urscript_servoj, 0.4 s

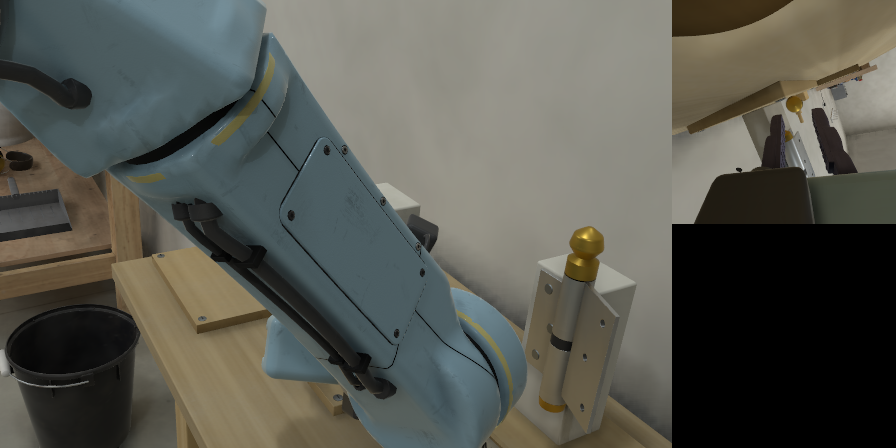R joints 44 54 24 95 27 71 37, 589 -94 26, 20 84 -49, -93 33 18, 28. Torso joints 460. Camera 332 -520 371, 44 79 -43, 88 -47 5
servoj([0.7599, 0.9361, 0.4274, 1.6566, 0.4629, 1.2392, 0.6421])
rq_move(154)
set_torso([0.460])

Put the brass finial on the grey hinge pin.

servoj([0.7188, 0.9155, 0.4148, 1.7050, 0.5457, 1.1321, 0.6678])
